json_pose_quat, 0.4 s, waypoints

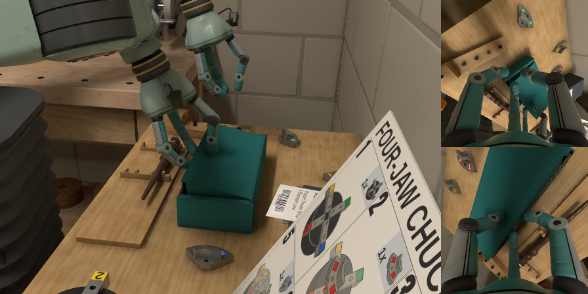R 505 1 72, 43 -9 -90, -88 17 -44, 39, tips 0 -29 147, 25 12 146, -24 12 146. L 565 165 135, 36 -12 -93, 91 -16 37, 24, tips 0 20 146, 17 -10 147, -17 -10 147. Camera 519 -728 430, 3 90 -43, 100 -3 2
{"right": {"position": [0.505, 0.001, 0.072], "rotation": [0.144, -0.618, 0.753, -0.177], "gripper": 0.039, "thumb": [0.000, -0.029, 0.147], "index": [0.025, 0.012, 0.146], "middle": [-0.024, 0.012, 0.146]}, "left": {"position": [0.565, 0.165, 0.135], "rotation": [0.165, 0.756, 0.626, 0.101], "gripper": 0.024, "thumb": [0.000, 0.020, 0.146], "index": [0.017, -0.010, 0.147], "middle": [-0.017, -0.010, 0.147]}}

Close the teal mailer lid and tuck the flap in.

{"right": {"position": [0.499, 0.002, 0.054], "rotation": [0.094, -0.627, 0.765, -0.114], "gripper": 0.035, "thumb": [0.000, -0.022, 0.145], "index": [0.025, 0.013, 0.146], "middle": [-0.025, 0.014, 0.147]}, "left": {"position": [0.564, 0.165, 0.135], "index": [0.018, -0.010, 0.147]}}
